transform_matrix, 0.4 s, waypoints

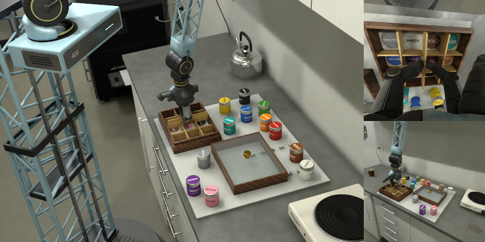R 320 342 84, -8 11 -99, -64 76 13, 0, tips 0 -11 175, 30 123 158, 0 9 178, -30 126 156. Base. Camera 1079 -1110 1204, -39 72 -57, 91 41 -10
matrix: -0.767 -0.637 -0.077 0.320 -0.642 0.759 0.111 0.342 -0.012 0.134 -0.991 0.084; gripper: 0.000; thumb: 0.000 -0.011 0.175; index: 0.030 0.123 0.158; middle: 0.000 0.009 0.178; ring: -0.030 0.126 0.156
base: 0.000 0.000 0.000

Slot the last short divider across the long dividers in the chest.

matrix: -0.767 -0.638 -0.076 0.319 -0.642 0.759 0.111 0.342 -0.013 0.134 -0.991 0.069; thumb: 0.000 0.010 0.163; index: 0.030 0.126 0.156; middle: 0.000 -0.027 0.155
